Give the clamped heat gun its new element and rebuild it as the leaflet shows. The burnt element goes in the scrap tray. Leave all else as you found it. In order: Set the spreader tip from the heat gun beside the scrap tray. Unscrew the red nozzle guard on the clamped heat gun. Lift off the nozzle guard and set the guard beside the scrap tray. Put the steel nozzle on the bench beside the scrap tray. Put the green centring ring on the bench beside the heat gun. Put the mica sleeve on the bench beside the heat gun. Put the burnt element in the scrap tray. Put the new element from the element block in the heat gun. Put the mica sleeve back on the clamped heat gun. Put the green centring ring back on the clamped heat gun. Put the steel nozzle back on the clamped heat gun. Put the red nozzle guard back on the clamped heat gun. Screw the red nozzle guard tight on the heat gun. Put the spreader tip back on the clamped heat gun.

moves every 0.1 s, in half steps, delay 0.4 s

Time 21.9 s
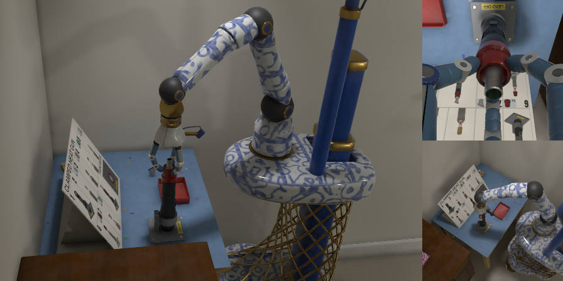C529 R483695550499600500477500403031t500476646i523513646m482511646e540593594

R504500502502390500500e497500508
R504500504502390500500
R502500504502390500500
R502500504502390500500
R500500506502390500500
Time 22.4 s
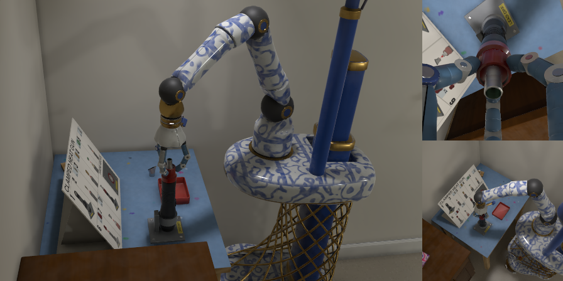C529 R483695550500600500570500428031t500476646i523513646m482511646e537593597

R500500506502394500500
R498500506500410500500
R498500506500434500500e487502515
R496500504500464500500
hold
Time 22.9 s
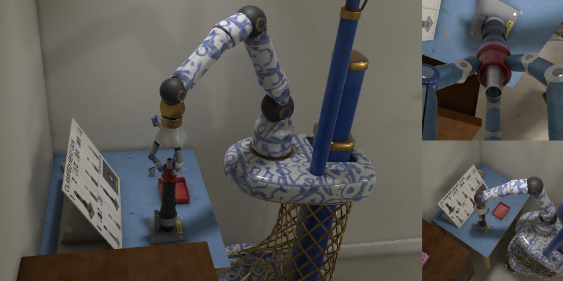C529 R484695550500600500598500521031t500476646i523512646m482512646e535594600

R496500504500498500500
hold
Rt500515494i481486490m519492491
Rt500505498i493494497m507497497
Rt500499500i501500500m499500500
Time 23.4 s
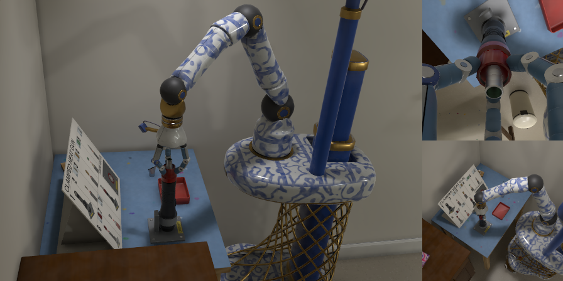C529 R484694550500600500575500566031t500476646i523512646m482512646e533594603

Rt500499500i501500500m499501500
Rt500498500i502500500m499501500
Rt500498500i502501500m500501499
Rt500495500i504502500m497503499
Ri503502500m494503499
Rt500496500m494503500
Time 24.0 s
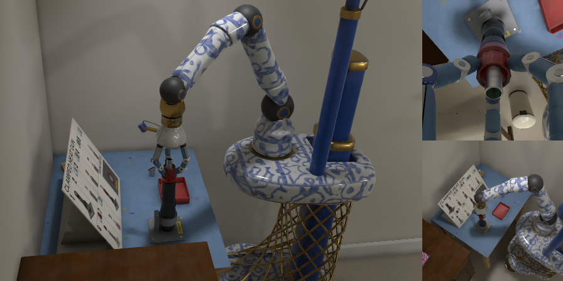C529 R484694550500600500575501567036t500475646i524514646m479513647e533594603

hold
R500500500500504500500t500499501m499500501
R500500500500524500500
R500500500500550500500
R500498500498578500500
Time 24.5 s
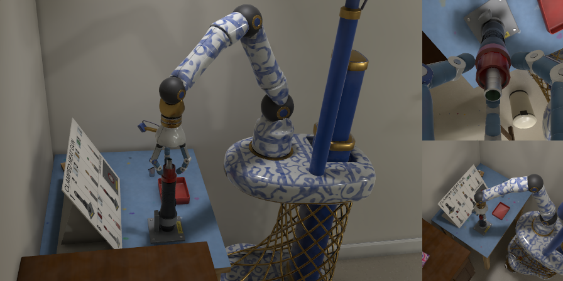C529 R483695550500600500575500566047t500469646i528515646m473516646e533594603

R500498500498598500500
R500500500498608500500
R500500500500610500500
R500500500500608500500
R500500500498610500500
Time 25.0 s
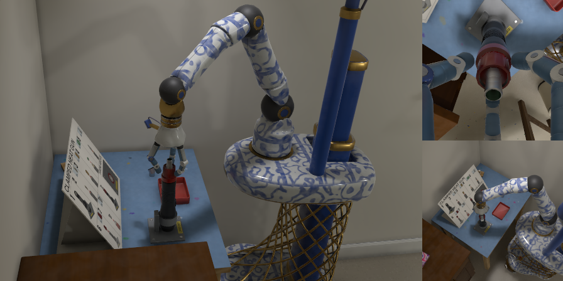C529 R483694550500600499596501528047t500468647i528515646m472516647e534594602

R502500500498610500500
R500498502498608500500
R500498500498610500500
R500500500498610500500
R500500500498610500500
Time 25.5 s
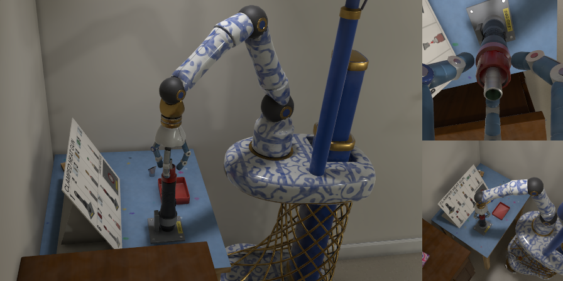C529 R483695550500600500576500435047t500468647i528515646m473516647e537593599

R500500500500610500500
R500500500498610500500
R500500500498608500500
R500498500498608500500
R500498500498608500500
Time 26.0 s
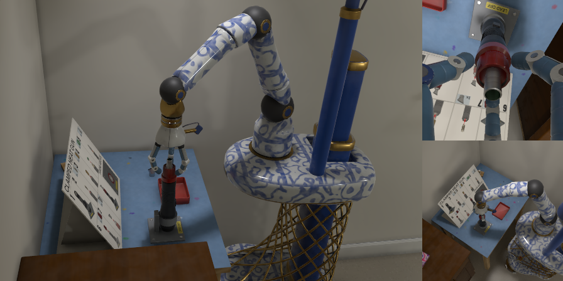C529 R483695550499600500485499401047t500468647i528515646m473516647e539593596

R500500500498610500500
R502500500498608500500
R500500500498610500500
R500500500498608500500
R500500500498610500500
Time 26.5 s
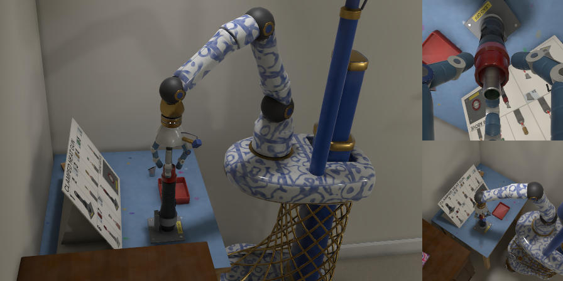C529 R483694550499600500409499459047t500468647i528515646m473516647e541593593

R500498500500610500500e513502483
R500498502500610500500
R502500500498608500500
R500500502498608500500
R500500500498608500500
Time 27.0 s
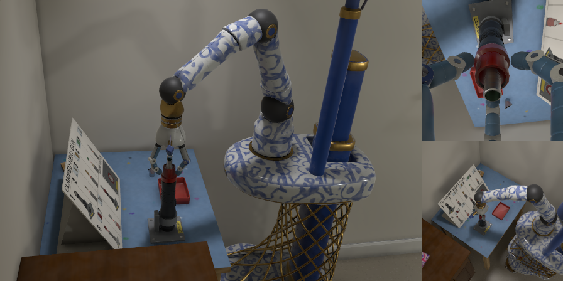C529 R483695550500600499417500555047t500468647i528516646m473516647e543593590

R500500498500610500500
R502500500500610500500
R500500500498610500500
R500500500498606500500e516506479
R500500500500590500500
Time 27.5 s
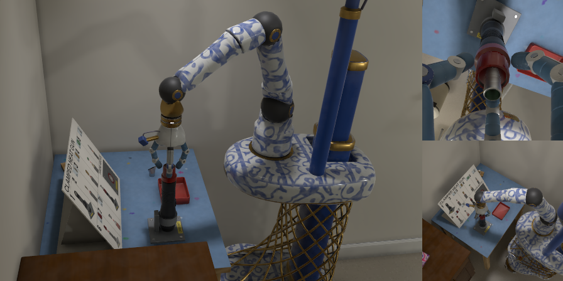C529 R483695550500600499501501600047t500468647i528515646m473516647e546594586

R502498500500566500500
R500500500500536500500e511504487
R500500500
hold
hold
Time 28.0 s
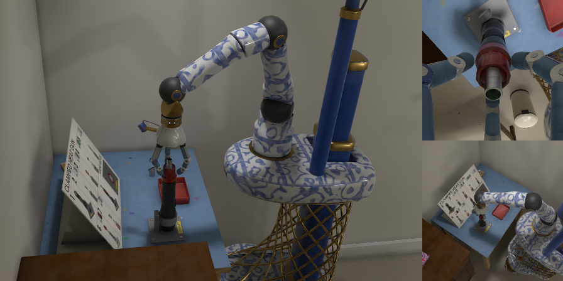C529 R483695550500600500580500560047t500468647i528515646m473516647e549595582

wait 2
Rt500506500i496498501m504497500
hold
Rt500506500i496498500m505497500
Rt500506500i495497500m505498500
Rt500506500i495497500m505498500
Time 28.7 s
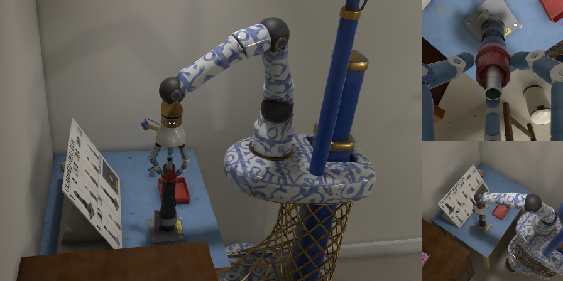C529 R483695550500600500585500552047t500468647i528515646m473516647e551596580

Rt500500499i495498500m502499500
Rt500506497i494497497m507496497
Rt500515493i484491491m517490491
Rt500523490i475486485m526485485
Rt500523489i474485484m527485484
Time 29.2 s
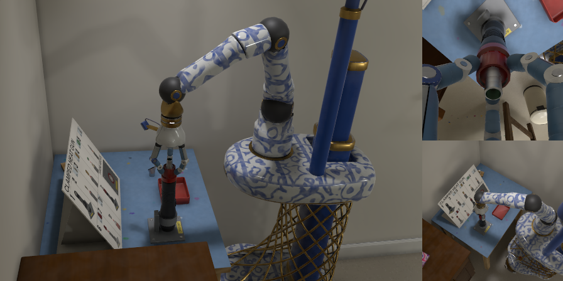C529 R483694550500600500585500552035t500476648i523513647m478513647e551596580

R502498500500488500500
R502498502500464500500
R502498502502436500500
R502498502502410500500
R500498500502394500500
R500498502500388500500
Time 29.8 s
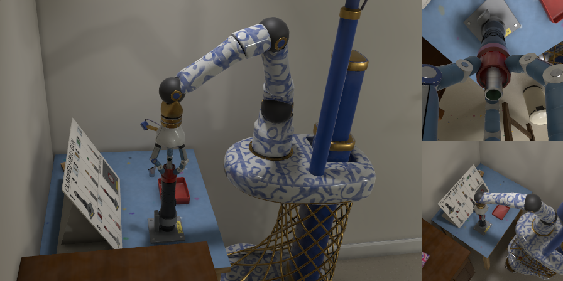C529 R483695550500600500584500555032t500477646i521512646m479512646e550596580

R500498502500388500500
R500498502502392500500
R500498502502390500500
R498498502502390500500
R498498502500390500500
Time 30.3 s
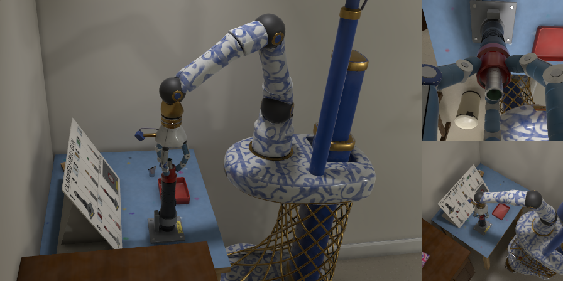C529 R483695550500600500519500598031t500477646i521512646m479512646e548595584

R498498500500390500500
R498498500502392500500
R498498500502392500500
R498498500500390500500
R498498500500390500500
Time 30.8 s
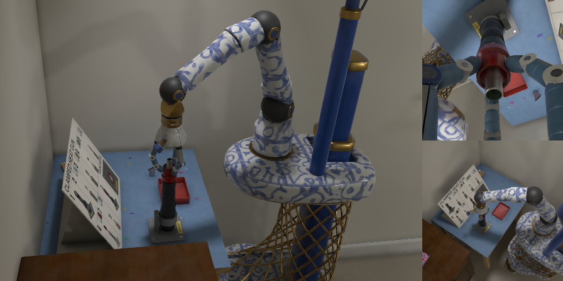C529 R484695550500600500427500568031t500477646i521512646m479511646e545594589

R498498500502390502500
R498498500502390502500
R498498498500392500500
R498500498500390500500
R498500498502392500500e494500506
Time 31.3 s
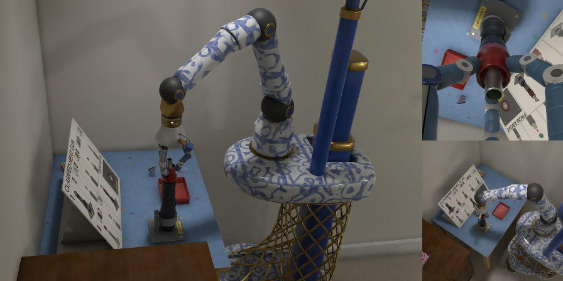C529 R484694551500600500403500476031t500477646i521512646m479511646e542593592

R498498498502392500500
R500500498502392500500
R500500498500388500500
R500498498500390500500
R500500498502390500500
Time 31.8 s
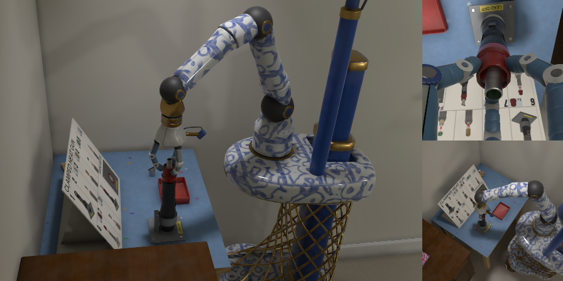C529 R483694551500600500468500405031t500477646i521512646m479512646e540593595

R500500498502390500500
R500500500502390500500
R500500500500390500500
R500500500500390500500
R500500500502390500500
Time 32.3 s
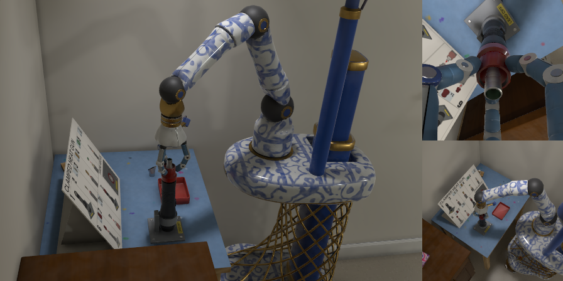C529 R483694550500600500562500422031t500477646i521512646m479511646e537593598

R500500500502390500500e494502506
R500500500502402500500t500521490i475484485m527487484
R500500500502420500500
R500500502500448500500
R500500502500476500500
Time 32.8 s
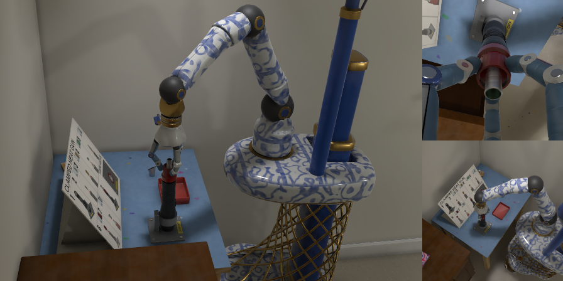C529 R483694550500600500599500511031t500477646i521512646m479512646e535594601

hold
hold
Rt500516493i480489490m521489489
Rt500506498i493496497m507496497
Rt500499500i501500500m499500500
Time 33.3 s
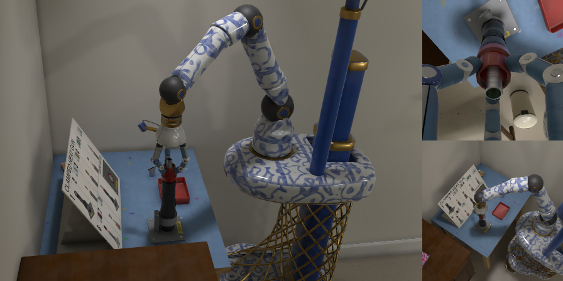C529 R483694550500600500575500566031t500477646i522512646m479512646e533594603

Rt500499500i501500500m499501500
Rt500498500i501501500m499501500
Rt500498500i502501500m499501500
Rt500494500i505503500m496503500
Rt500494500m495503500
Ri503502500
Rm498501500
R500498500500504500500i500501500
R500498500500524500500
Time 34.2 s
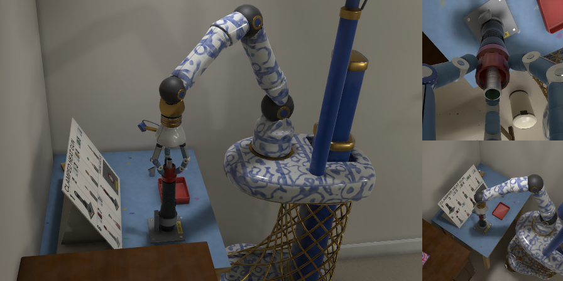C529 R483694550500600500575500566042t500471647i526514646m475515647e533594603

R500500500498550500500
R500500500498578500500
R500500500498598500500
R500500500500608500500
R502500500500608500500
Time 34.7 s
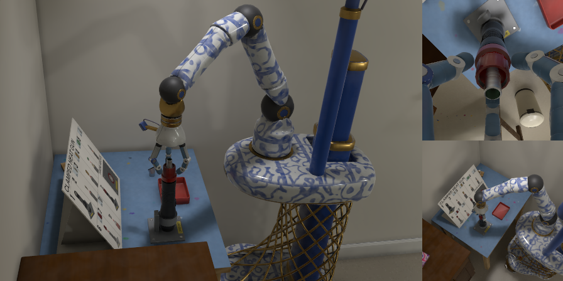C529 R483694550500600500583500556048t500468647i528516646m472516647e534594603

R500498500498610500500
R500498500498610500500
R500500500498608500500
R500500500498608500500
R500500500498608500500
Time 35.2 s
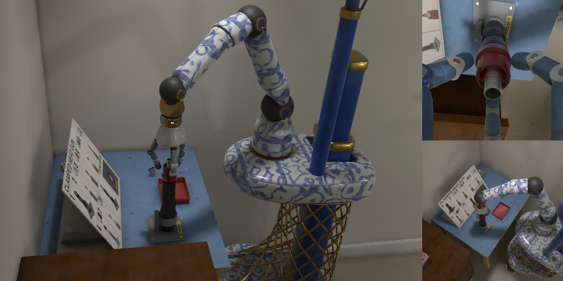C529 R483694550500600500595500469048t500468647i527516646m472516647e536593600

R500500500500610500500
R500500500500608500500
R500498500498610500500
R500498500498610500500
R502500500498608500500
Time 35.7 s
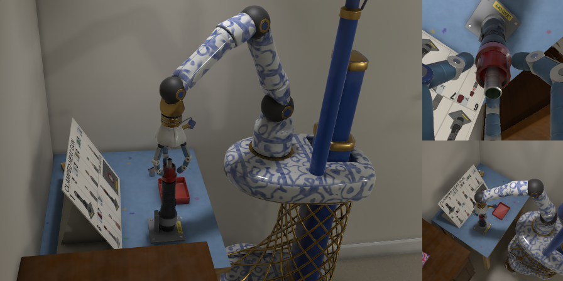C529 R483694550499600499525500403048t500468647i527516646m472516647e538593597

R500500500498608500500
R500498500498610500500
R500500502498610500500
R500500500498608500500
R500500500498608500500
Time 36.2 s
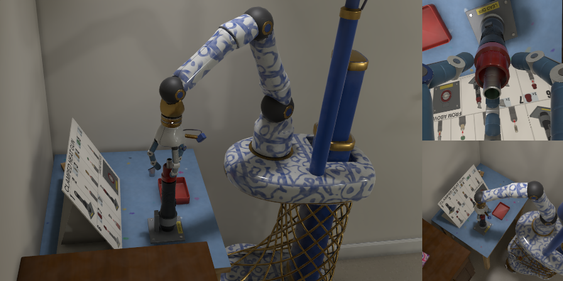C529 R483694550500600500432500427048t500468647i527516646m472516647e540593594

R500500500498610500500
R500500502500610500500
R502498500500608500500
R502498500498608500500
R500500500498608500500
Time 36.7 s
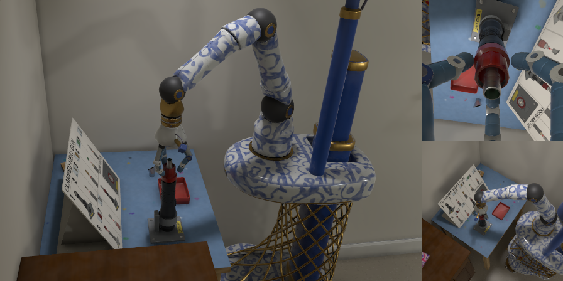C529 R483694550500600499402500518048t500468647i527516646m472516647e543593592

R500500500498608500500e513504481
R500500500500608500500
R500500500500610500500
R500500500500610502500
R500500500500608502500
